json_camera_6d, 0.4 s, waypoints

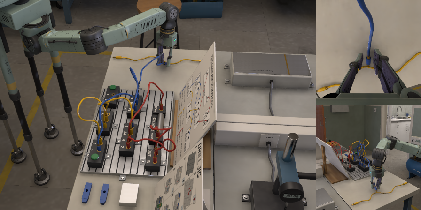R 31 -203 1928, -6 84 54, -91 -27 32, 28. Base. Camera 1199, -2 -73 -68
{"arm": {"position": [0.031, -0.203, 1.928], "rotation": [-0.416, 0.474, -0.776, -0.907, -0.274, 0.319], "gripper": 0.028}, "base": [0.000, 0.000, 0.000]}

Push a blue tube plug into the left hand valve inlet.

{"arm": {"position": [0.031, -0.203, 1.927], "rotation": [-0.417, 0.474, -0.775, -0.907, -0.274, 0.319], "gripper": 0.000}, "base": [0.000, 0.000, 0.000]}
